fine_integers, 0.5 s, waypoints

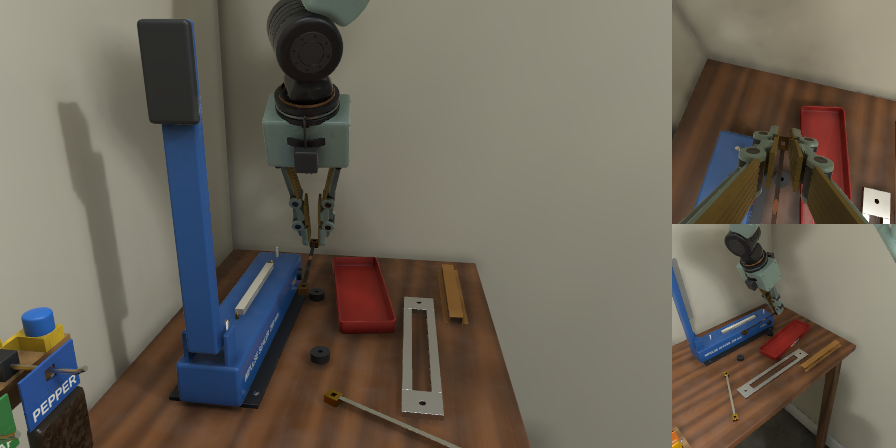R 844 -367 107, 4 -42 -91, -100 -10 0, 14. Camera 692 451 400, 13 -94 -32, -99 -14 1
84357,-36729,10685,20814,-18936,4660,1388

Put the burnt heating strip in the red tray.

78133,-41981,7113,21716,-18040,4823,761
